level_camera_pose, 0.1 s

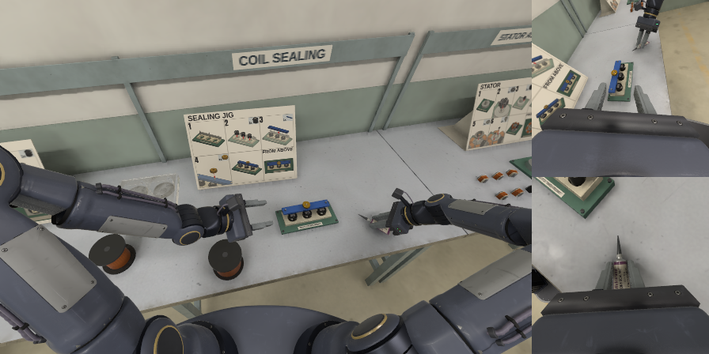R 394 723 414, -46 84 30, 55 0 84, 26. L -4 545 340, 77 47 42, 29 32 -90, 50. Base. Head 0 49. Camera 740, 0 75 66, 100 0 0
R598681354454584530555500584026 L499636335577547542529532410050 B500500500 E500500

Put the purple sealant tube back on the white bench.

R598681354454584530555500584041 E499500
